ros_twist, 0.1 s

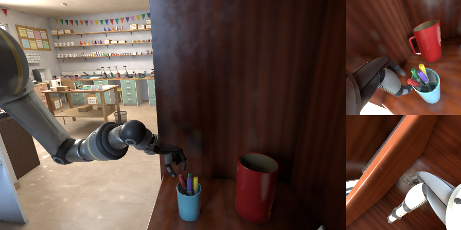R 457 45 645, 46 87 17, 84 -49 22, 81, tips 13 -10 103, 18 89 104, 3 90 105, -11 90 102, -24 88 86. L 506 300 140, 28 -10 -95, -65 -75 -11, 17, tips 12 -18 104, 13 -60 106, 5 -37 63, -8 -34 56, -18 -33 50. Camera 571 -199 497, -15 94 -31, 99 15 -4

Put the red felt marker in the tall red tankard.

right_twist: {linear: {x: 0.000, y: 0.000, z: 0.000}, angular: {x: 0.00, y: 0.00, z: 0.00}}
right_gripper: {position: 0.081}
right_thumb: {thumb_x: 0.000, thumb_y: 0.000, thumb_z: 0.000}
right_index: {index_x: 0.000, index_y: 0.000, index_z: 0.000}
right_middle: {middle_x: 0.000, middle_y: 0.000, middle_z: 0.000}
right_ring: {ring_x: 0.000, ring_y: 0.000, ring_z: 0.000}
right_little: {little_x: 0.000, little_y: 0.000, little_z: 0.000}
left_twist: {linear: {x: 0.018, y: -0.016, z: -0.066}, angular: {x: 0.00, y: 0.00, z: 0.00}}
left_gripper: {position: 0.017}
left_thumb: {thumb_x: 0.000, thumb_y: 0.000, thumb_z: 0.000}
left_index: {index_x: 0.000, index_y: 0.000, index_z: 0.000}
left_middle: {middle_x: 0.000, middle_y: 0.000, middle_z: 0.000}
left_ring: {ring_x: 0.000, ring_y: 0.000, ring_z: 0.000}
left_little: {little_x: 0.000, little_y: 0.000, little_z: 0.000}
